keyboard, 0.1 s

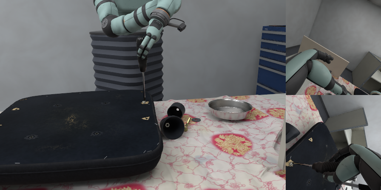R -1 113 811, -48 87 9, -20 -1 -98, 26, tips 13 20 104, 18 58 105, 3 59 105. L 416 -222 1153, -70 30 -65, -69 -2 72, 81, tips 13 10 103, 18 -89 104, 3 -89 105. Camera 354, -1 29 96, 100 4 0

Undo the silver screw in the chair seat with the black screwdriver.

R> r5 w1 x14
